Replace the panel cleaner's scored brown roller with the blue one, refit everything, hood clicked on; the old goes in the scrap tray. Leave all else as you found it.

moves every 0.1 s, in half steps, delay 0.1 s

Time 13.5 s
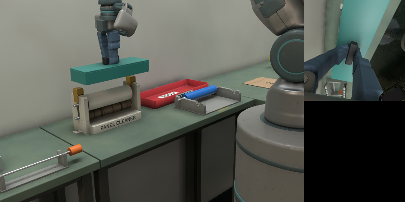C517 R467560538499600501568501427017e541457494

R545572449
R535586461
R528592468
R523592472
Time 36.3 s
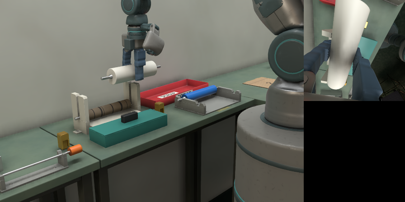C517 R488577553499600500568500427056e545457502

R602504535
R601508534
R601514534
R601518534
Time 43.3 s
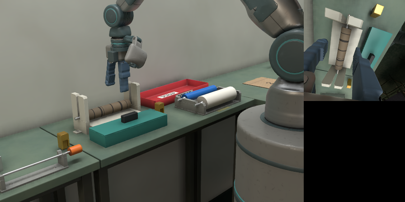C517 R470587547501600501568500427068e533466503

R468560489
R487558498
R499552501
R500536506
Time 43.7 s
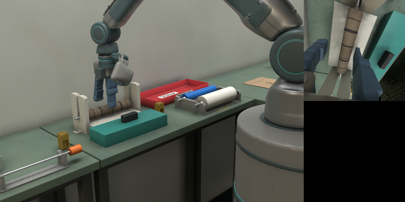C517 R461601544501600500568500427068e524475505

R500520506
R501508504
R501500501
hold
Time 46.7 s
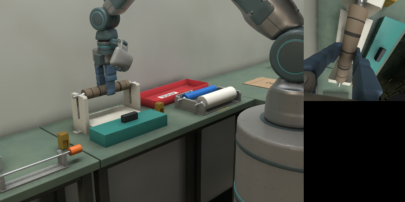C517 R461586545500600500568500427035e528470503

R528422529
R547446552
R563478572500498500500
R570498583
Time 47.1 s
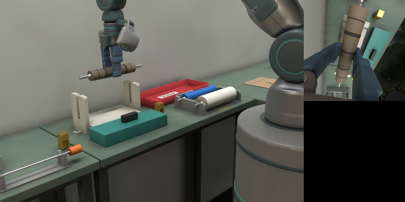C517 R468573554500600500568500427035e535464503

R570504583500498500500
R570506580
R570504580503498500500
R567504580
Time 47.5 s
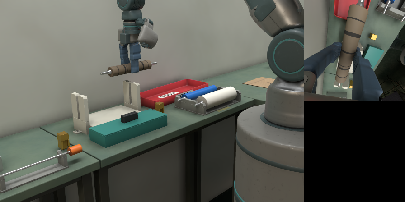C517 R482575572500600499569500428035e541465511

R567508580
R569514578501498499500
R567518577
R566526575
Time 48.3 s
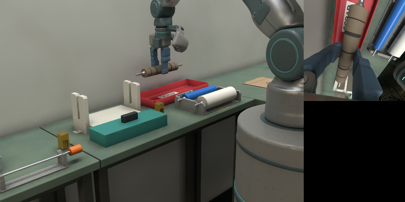C517 R511585606500600499571499430035e551475531

R559532568
R549526555
R537518539
R518508519
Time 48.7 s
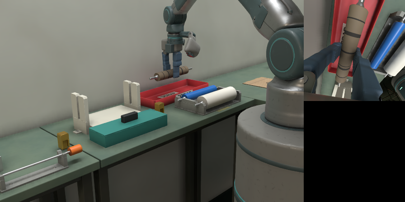C517 R522593620500600500572500430035e556483541

hold
hold
hold
hold
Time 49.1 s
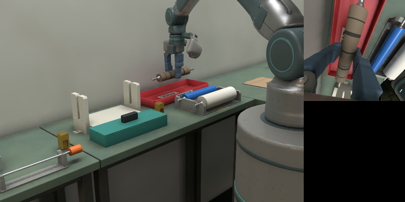C517 R524594622500600500572500430035e557485543

hold
hold
R499496496
R497496494
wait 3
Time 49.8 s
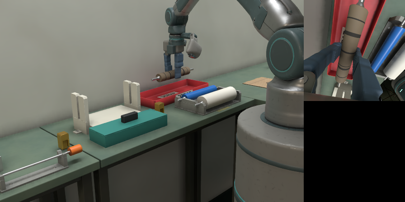C517 R523594621500600500572500430035e557485543

R503514497
R504534499
R506552500
R506558500
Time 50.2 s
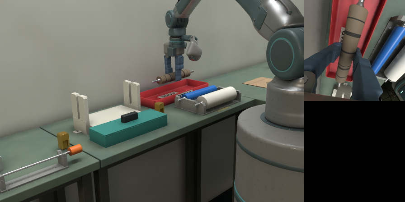C517 R524597621500600500572500430035e557487544

R504558499
R503550497
R500534497
R500520497
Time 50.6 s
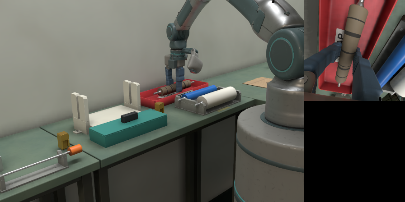C517 R525610622500600500572500430035e556494547

R500510497
R500506497
hold
R500502497
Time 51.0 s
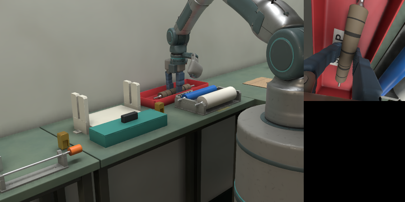C517 R525614622500600501572500430035e555495548

hold
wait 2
R500502494499500499510
R500502494499500499509
R502500496
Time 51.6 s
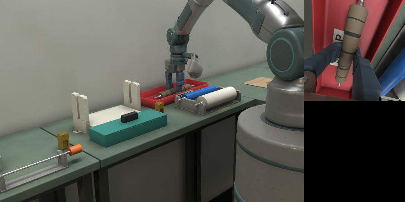C517 R525614622500600500572500430042e555496548

R500492497
R502478496
R503460494
R507436490
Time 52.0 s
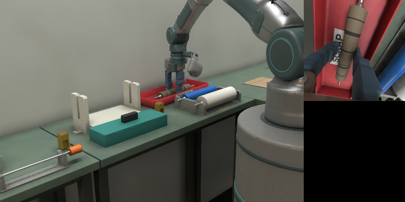C517 R525612622501600500572500430044e555495548

R512420486
R531426468
R551442452500502500500
R564456442500504500500
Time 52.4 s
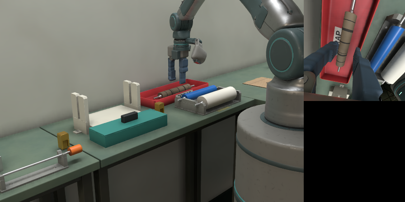C517 R530597617500600501572500430044e559484542

R567462440499504501500
R567466440497504500500
R564468442499504499500
R551474452
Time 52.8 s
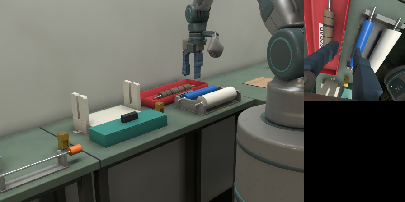C517 R544590605499600500569501428044e567469533

R535480464499502499500
R517490481499502499500
hold
hold
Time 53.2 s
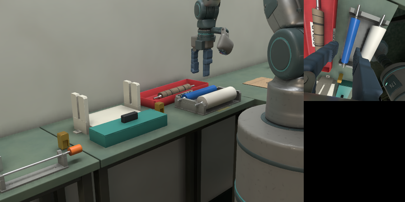C517 R550587599500600500568500427044e572463527

hold
hold
R499520496500500500510
R496544496
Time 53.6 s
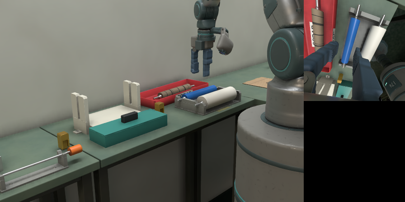C517 R550587599500600500568500427044e572463527

R494564494
R494570494
R497568494
R500560497
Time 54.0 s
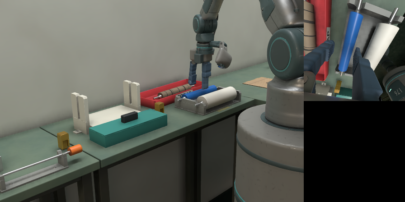C517 R549599598500600500568500427054e569468533

R500542500
R497524503
R496508501
hold
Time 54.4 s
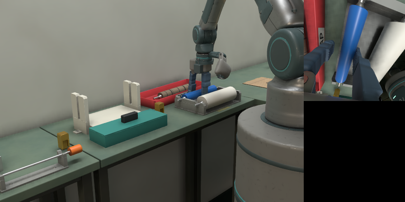C517 R549610599500600500568500427054e568474538

hold
hold
hold
R500496497500500500469
hold
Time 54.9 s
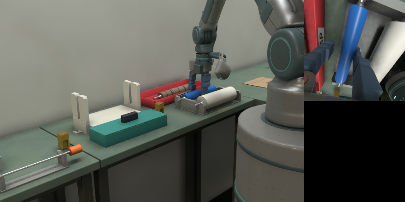C517 R549610599500600500568500427054e568474538

hold
hold
hold
hold
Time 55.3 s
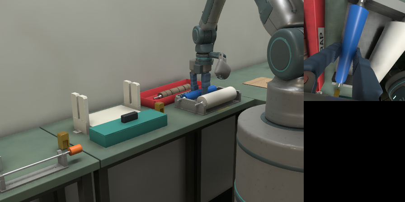C517 R549610599500600500568500427034e568474538

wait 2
R500474497
R494448494
R472430479
R446428463
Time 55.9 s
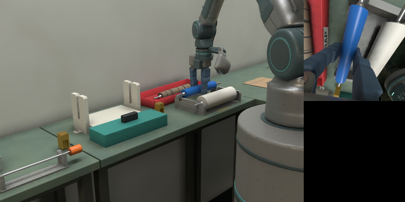C517 R549605599500600500568500427034e568471535

R424434451
R417446447
R415452445
R414454447
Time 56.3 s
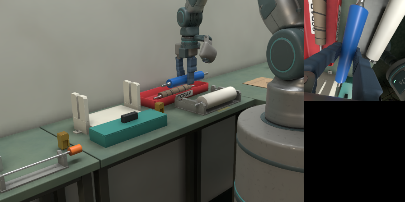C517 R532591588501600500568500427034e563463525

R412454445
R411456444
R410462442
R410472442
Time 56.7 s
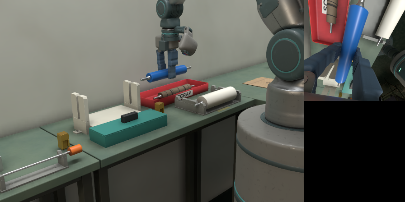C517 R513582577501600500568500427034e556459515

R410482442
R408488441
R405490441
R405492441
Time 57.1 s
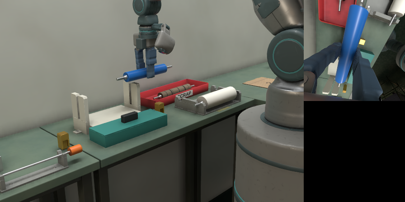C517 R493579565501600500568500427034e548459509

R408492441
R410492442
R410498442
R414506447
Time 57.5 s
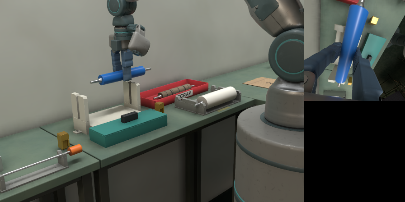C517 R472578552501600500568500427034e538462504

R440522463
R469530479
R490520493
R501504499
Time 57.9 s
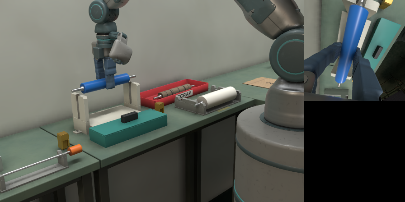C517 R461582545501600500568500427034e530468502

hold
hold
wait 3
R504496502
R506496503
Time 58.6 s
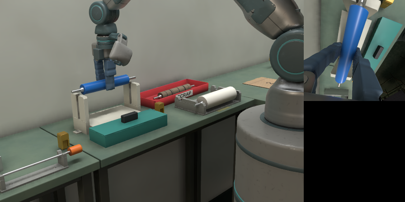C517 R460583545500600500568500427034e529468502

hold
hold
hold
R503508500
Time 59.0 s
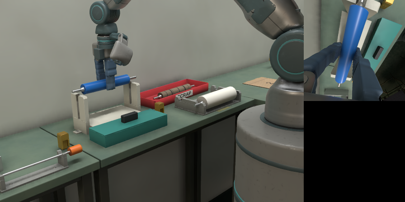C517 R461583546500600500568500427034e529468502

R503520500
R503526500
R503528500
R504538499
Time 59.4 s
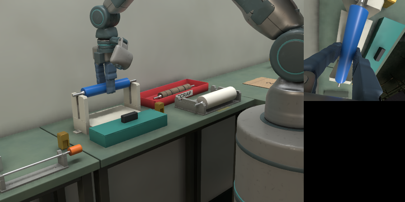C517 R461587546500600500568500427034e528470503

R501548499
R501554499
R503554500
R503546500
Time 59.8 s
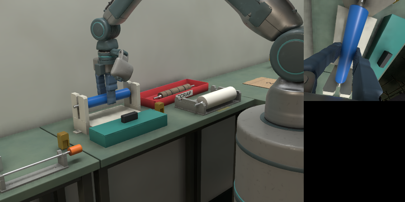C517 R461596546501600500568500427034e524475505

R503536500
R503524500501502501500
R503512500
hold
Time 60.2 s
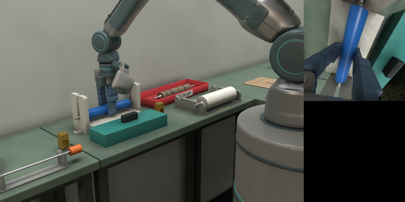C517 R461607546500600500568500427034e522479507

hold
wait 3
R503502500499500499539
hold
R503500500
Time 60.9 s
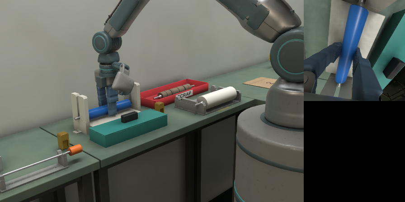C517 R461607546500600501568501427035e521479507

R501492499
R504474496
R507452496
R517424500
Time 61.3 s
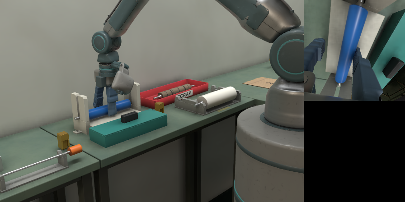C517 R461607546500600500568500427073e522478507

R530408505
R553414516
R579432525
R594448532
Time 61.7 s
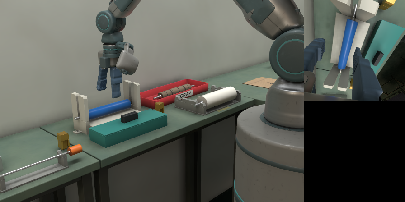C517 R467589547500600500568500427073e531467504

R598458534
R601472534
R604486534
R605498533
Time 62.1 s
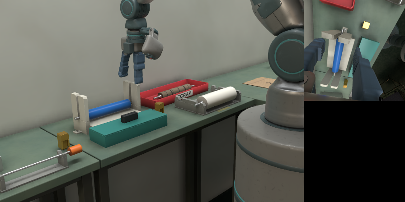C517 R487580554500600500568500427073e545458503

R607506534
R605508535
R605508535
R604510534
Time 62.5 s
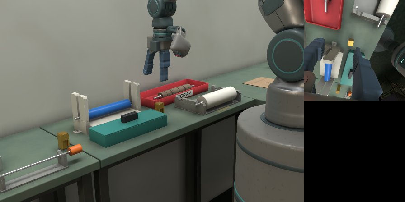C517 R510581561500600500568500427073e556454505

R605510533501500499500
R604510534
R604510534
R604510534
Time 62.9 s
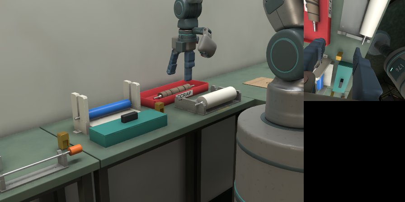C517 R532583569499600500568500427073e566452509

R605510533
R605510533
R600510532
R581508528
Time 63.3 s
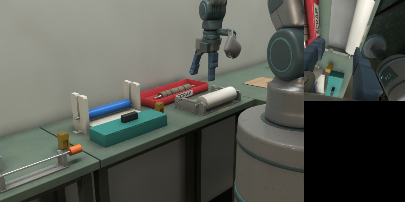C517 R555586576499600500568500427073e575453513

R559504519
R531502509
hold
hold
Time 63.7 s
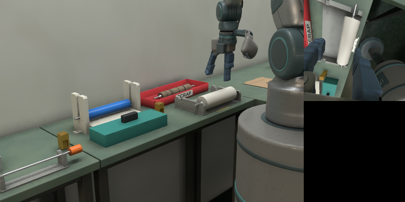C517 R568587581499600500568500427073e580454516

hold
hold
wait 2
R499498496
R497498494
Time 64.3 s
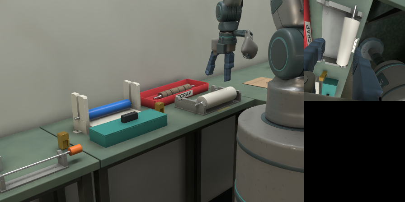C517 R568588581500600500568500427073e580454516

hold
R499496496
hold
hold
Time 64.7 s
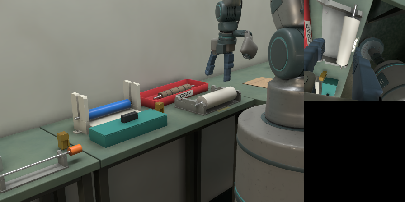C517 R568587581500600500568500427073e580454516

R497514494
R494534494
R493550493
R493556493
